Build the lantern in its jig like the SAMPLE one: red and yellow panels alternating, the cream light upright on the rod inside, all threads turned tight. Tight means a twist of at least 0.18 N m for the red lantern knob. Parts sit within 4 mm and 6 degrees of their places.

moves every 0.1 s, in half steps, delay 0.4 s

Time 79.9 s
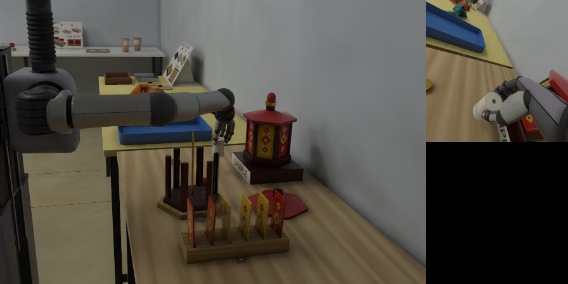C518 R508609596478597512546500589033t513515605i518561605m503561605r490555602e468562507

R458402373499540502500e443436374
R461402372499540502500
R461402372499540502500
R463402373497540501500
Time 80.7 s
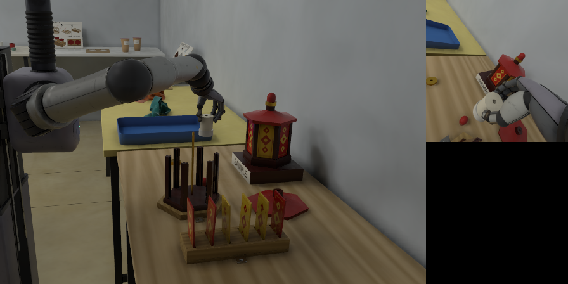C518 R498581560484597521577499564033t513515604i517561605m503561605r490555602e457537464

R482504440497520501500
R491526469
R495526490497504501500
hold
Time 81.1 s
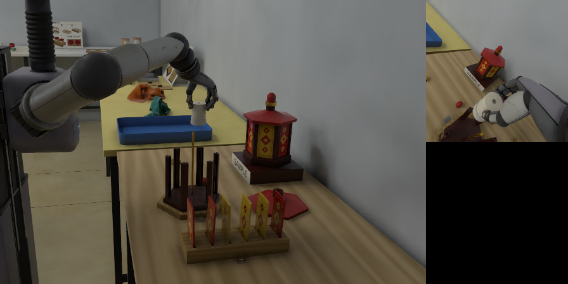C518 R492566538489597524590499543033t513515604i517561605m503561605r490555602e445534449

hold
hold
hold
R499500502
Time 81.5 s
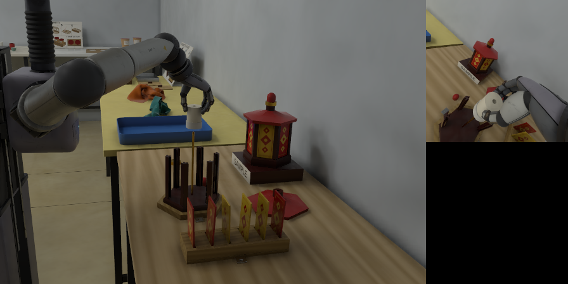C518 R490567530491597524594500535033t513515604i517561605m503561605r490555602e440536443

hold
hold
R500500504
hold
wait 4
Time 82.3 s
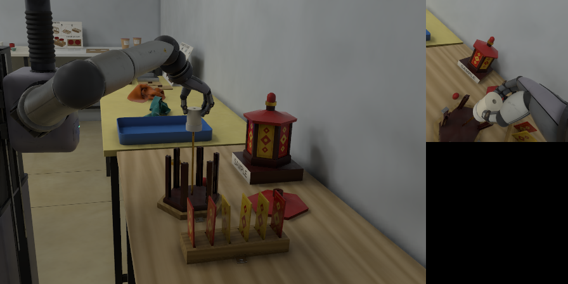C518 R490569530491597524594500535033t513515604i517561605m503561605r490555602e440536443

R497502501
R496506500498500499500
R496508500
R496510500
R497510501
R499512502
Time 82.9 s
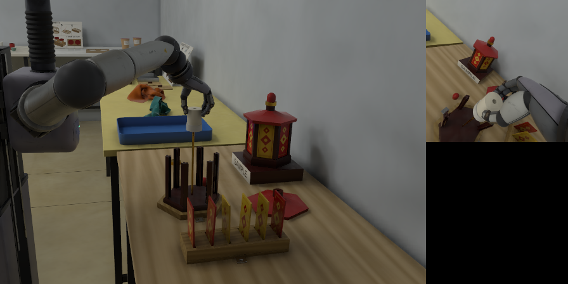C518 R490569530491597524594500535033t513515604i517561605m503561605r490555602e440536443

R499512502
R499510502
hold
hold
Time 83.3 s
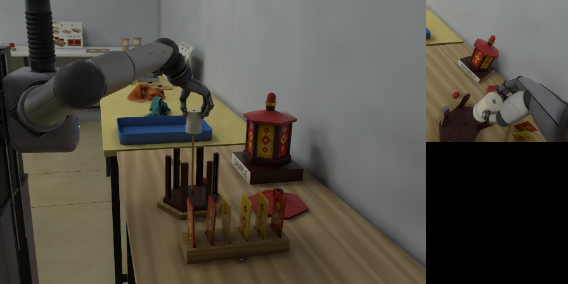C518 R489570530491597523594500535033t513515604i517561605m503561605r490555602e440537443

hold
R497516503
R497534503501500498500
R497560503
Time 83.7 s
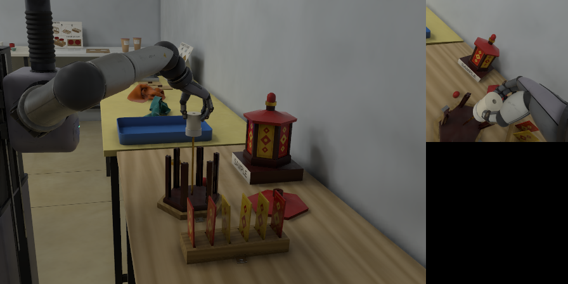C518 R490572530491597523594500535033t513515604i517561605m503561605r490555602e440537443

R499578504e509530493
R499594502e512534496
R499600502e514538497
R497604501
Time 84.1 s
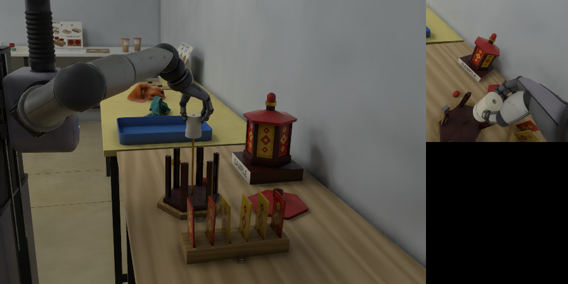C518 R489574530491597523594500535033t513515604i517561605m503561605r490555602e440538443

R497604501
R497606501
R499604502
R499598502
